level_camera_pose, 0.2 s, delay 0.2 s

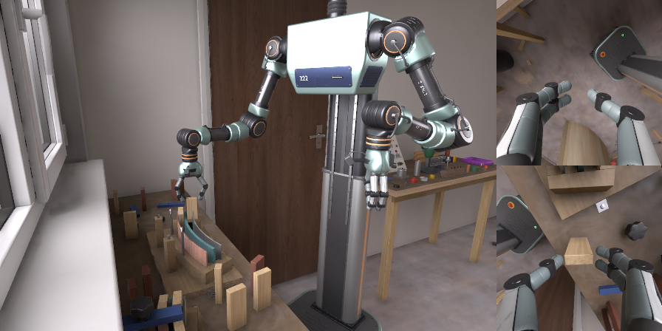R -225 419 1146, -1 100 1, -100 -1 -6, 48, tips 0 -33 145, 12 32 147, -12 32 146. L 332 303 781, 0 100 1, 9 -1 100, 23, tips 0 21 145, 12 -19 146, -12 -19 146. Base. Camera 1320, 0 25 97, 100 1 0
R444605537499600501400499494048t500500500i500500500m500500500 L583576445500600501509499600023t500500500i500500500m500500500 B500500500

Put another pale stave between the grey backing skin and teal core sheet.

R444605536499600501400499494037t500505500i500493500m500494500 L583576445500600501509499600024t500501500
